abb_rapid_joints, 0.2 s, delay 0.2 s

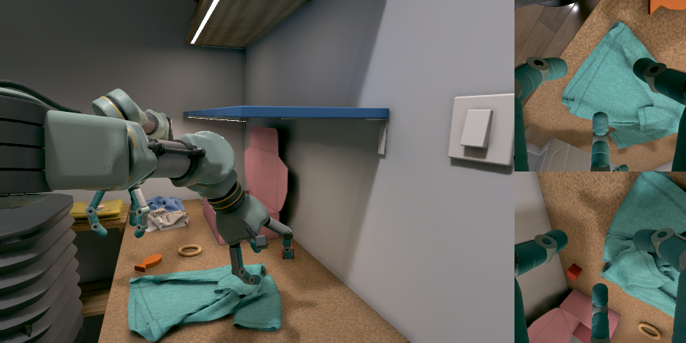R joints 101 42 -106 98 -118 60 66, 632 -179 116, 49 25 -84, -84 40 -37, 69, tips 0 -42 147, 37 21 147, -37 21 147. L joints 93 7 -78 113 -126 124 138, 361 -41 152, 0 0 -100, 26 97 0, 69, tips 0 43 147, 37 -21 147, -37 -21 147. Torso joints 267. Base. Camera 485 -735 385, 22 96 -17, 97 -23 1
T_ROB_R: MoveAbsJ [101.2,42.2,-106.2,97.9,-117.9,60.2,66.0], vmax, fine, tool0;
T_ROB_R: g_MoveTo 68.8;
T_ROB_R: Set_thumb [0.0,-42.3,147.0];
T_ROB_R: Set_index [36.7,21.1,146.5];
T_ROB_R: Set_middle [-36.8,21.2,146.8];
T_ROB_L: MoveAbsJ [93.3,6.7,-78.3,112.5,-126.0,124.3,138.3], vmax, fine, tool0;
T_ROB_L: g_MoveTo 68.9;
T_ROB_L: Set_thumb [0.0,42.5,146.6];
T_ROB_L: Set_index [36.7,-21.1,146.8];
T_ROB_L: Set_middle [-36.8,-21.0,146.7];
Set_torso [266.6];
Set_base [0.0,0.0,0.0];

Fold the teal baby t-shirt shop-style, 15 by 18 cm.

T_ROB_R: MoveAbsJ [100.9,42.6,-106.2,97.5,-117.3,59.7,65.3], vmax, fine, tool0;
T_ROB_R: g_MoveTo 69.4;
T_ROB_R: Set_thumb [0.0,-42.1,147.0];
T_ROB_R: Set_index [36.6,21.4,146.6];
T_ROB_R: Set_middle [-37.2,21.2,146.9];
T_ROB_L: MoveAbsJ [93.4,6.0,-78.7,111.6,-126.0,124.3,138.0], vmax, fine, tool0;
T_ROB_L: g_MoveTo 69.5;
T_ROB_L: Set_thumb [0.0,42.8,146.7];
T_ROB_L: Set_index [36.7,-21.2,146.8];
T_ROB_L: Set_middle [-36.6,-21.3,146.8];
Set_base [6.9,-38.4,0.1];
